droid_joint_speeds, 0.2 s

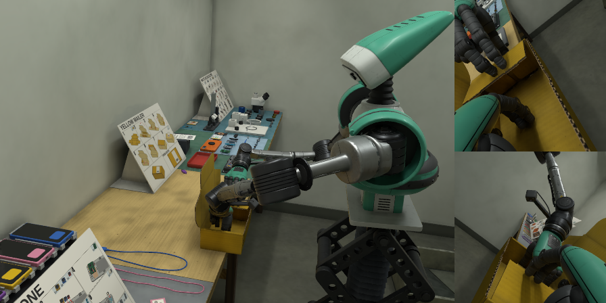R joints 23 34 -27 93 102 -71 -76, 421 -69 879, -1 49 -87, -2 87 49, 64, tips 15 7 124, 24 87 125, 6 85 125, -10 40 66, -22 39 60. L joints 86 40 -115 94 -67 30 131, 436 52 817, 0 -1 -100, -10 100 -1, 72, tips 15 -4 125, 24 -90 125, 6 -90 126, -10 -40 66, -21 -39 60. Torso joints 298. Base. Camera 205 1251 1540, 18 -92 -33, -97 -21 6

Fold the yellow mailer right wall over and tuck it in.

[0.01, -0.02, -0.01, -0.01, -0.01, 0.01, 0.00, 0.34, 0.000, 0.000, 0.000, 0.000, 0.000, 0.000, 0.000, 0.000, 0.000, 0.000, 0.000, 0.000, 0.000, 0.000, 0.000, 0.00, 0.00, 0.00, 0.00, 0.00, 0.00, -0.01, 0.28, 0.000, 0.000, 0.000, 0.000, 0.000, 0.000, 0.000, 0.000, 0.000, 0.000, 0.000, 0.000, 0.000, 0.000, 0.000, 0.000, 0.000, 0.000, 0.00]
